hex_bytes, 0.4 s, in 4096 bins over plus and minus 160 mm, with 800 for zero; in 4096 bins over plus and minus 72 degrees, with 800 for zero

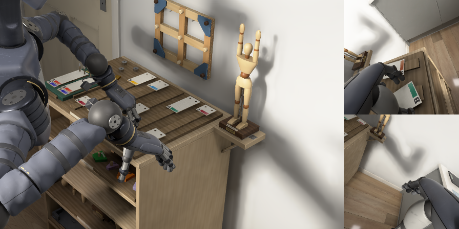R -40 852 1114, 0 100 0, 84 0 55, 96, tips 15 -12 123, 21 106 124, 4 106 125, -13 107 122, -28 104 102. L -131 1055 1631, -3 100 3, -91 -4 41, 61, tips 15 -9 125, 24 -84 125, 6 -85 126, -10 -40 66, -21 -39 60. Base. Camera 1109, 2 53 85, 100 -4 0

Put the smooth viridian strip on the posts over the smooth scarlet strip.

8008008008008008000008008008008008008008008008008008008008008008008077FD82B8008008005F0800800800800800800800800800800800800800800800800800800
